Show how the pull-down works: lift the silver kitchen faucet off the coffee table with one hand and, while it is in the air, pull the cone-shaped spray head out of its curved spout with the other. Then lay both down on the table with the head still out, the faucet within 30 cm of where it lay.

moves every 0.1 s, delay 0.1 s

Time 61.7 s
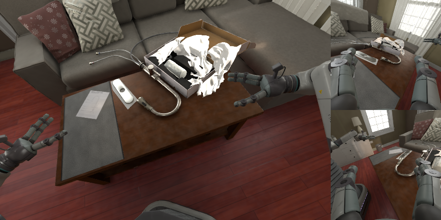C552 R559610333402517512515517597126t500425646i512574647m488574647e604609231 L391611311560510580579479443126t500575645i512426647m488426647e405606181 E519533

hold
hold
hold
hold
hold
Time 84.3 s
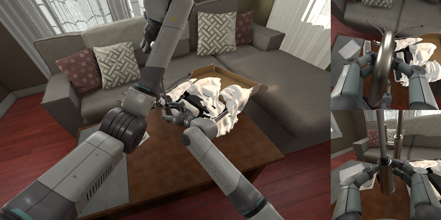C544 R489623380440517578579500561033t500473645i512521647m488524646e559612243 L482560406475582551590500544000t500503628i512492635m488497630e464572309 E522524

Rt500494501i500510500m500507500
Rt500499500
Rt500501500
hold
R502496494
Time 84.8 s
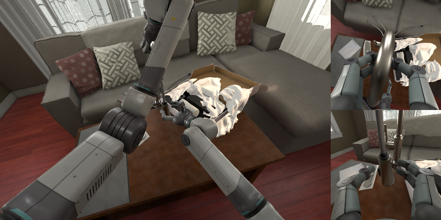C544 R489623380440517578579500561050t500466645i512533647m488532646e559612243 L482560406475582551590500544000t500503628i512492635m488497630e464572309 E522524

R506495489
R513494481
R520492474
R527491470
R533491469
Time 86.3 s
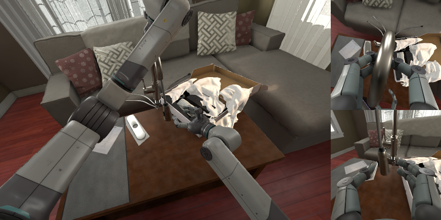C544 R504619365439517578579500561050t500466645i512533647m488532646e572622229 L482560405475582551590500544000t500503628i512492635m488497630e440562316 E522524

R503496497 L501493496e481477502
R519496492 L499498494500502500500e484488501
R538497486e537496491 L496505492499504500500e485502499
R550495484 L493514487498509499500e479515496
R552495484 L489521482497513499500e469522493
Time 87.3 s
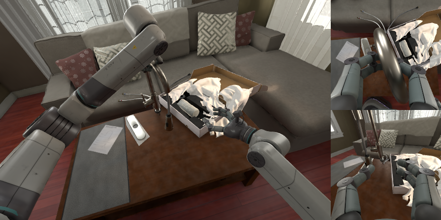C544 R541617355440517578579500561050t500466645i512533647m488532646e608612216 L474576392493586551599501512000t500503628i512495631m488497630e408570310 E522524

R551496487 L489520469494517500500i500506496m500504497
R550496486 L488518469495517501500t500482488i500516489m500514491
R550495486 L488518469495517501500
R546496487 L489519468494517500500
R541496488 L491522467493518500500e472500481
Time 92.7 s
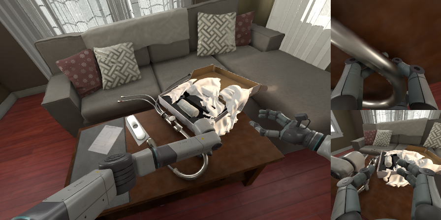C544 R579616346439517578579500561050t500466645i512533647m488532646e623602204 L526689351499600500595501469000t500500627i512496630m488497630e451605295 E522524

Lt500509501i500492500m500493500
Lt500519503i500484500m500486501
Lt500527504i500480501m500482502
Lt500532500i500476500m500480501
Lt500530497m500482501
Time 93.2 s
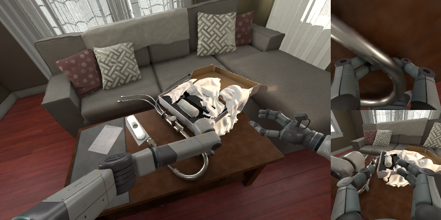C544 R579616346439517578579500561050t500466645i512533647m488532646e623602204 L526689351499600500595501469030t500527630i512477630m488481631e451605295 E522524

L499497499t500523496i500490500m500488500
Lt500514498i500496500
Lt500494502
L499496499t500486503i500501500
L499490499t500485502
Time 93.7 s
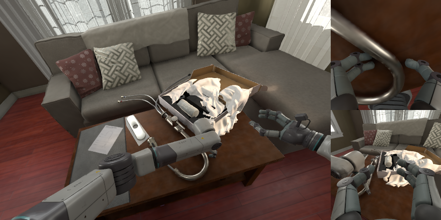C544 R579616346439517578579500561050t500466645i512533647m488532646e623602204 L526688351499600500595501468056t500541629i512467631m488469631e451605295 E522524

L499482500
L498473500
L497464500502499499500t500496499i500502500
L495458498505497499500e480495507
L491457497508495498500t500499500e474496506
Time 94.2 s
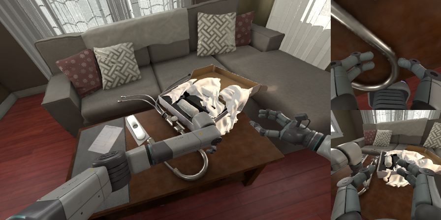C544 R579616346439517578579500561050t500466645i512533647m488532646e623602204 L526674351500600504596501471046t500532629i512468631m488469631e443603298 E522524

L486455497512493497500e469498503
L483456496514491497500t500501500e468500500
L483456496515490497500e472500499
L483458496516490497500e477502496
L485461497515491497500e485509490
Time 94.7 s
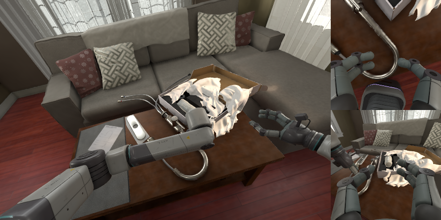C544 R579616346439517578579500561050t500466645i512533647m488532646e623602204 L518651350503596529599501486046t500533629i512469631m488469631e427603297 E522524

L487468497512493498500e494514486
L491476498509495499500e499513488
L494485499505497500500e502508493
L497493499
L499498499501499500500
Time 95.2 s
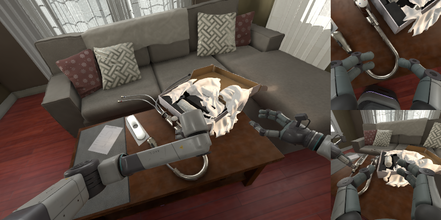C544 R579616346439517578579500561050t500466645i512533647m488532646e623602204 L514641349502591542600500494046t500533629i512469631m488469631e424608293 E522524

hold
hold
hold
hold
hold
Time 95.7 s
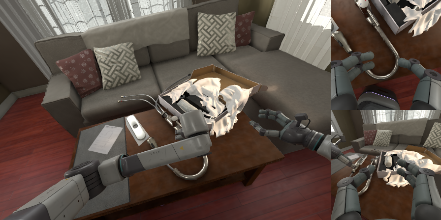C544 R579616346439517578579500561050t500466645i512533647m488532646e623602204 L514641349502590543600500495046t500533629i512469631m488469631e425608292 E522524

hold
hold
hold
hold
hold
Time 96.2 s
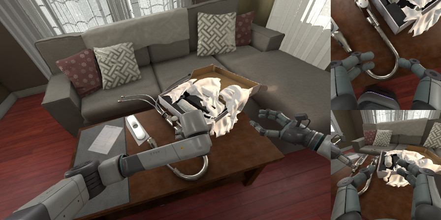C544 R579616346439517578579500561050t500466645i512533647m488532646e623602204 L514641349502590543600500495046t500533629i512469631m488469631e425608292 E522524

done
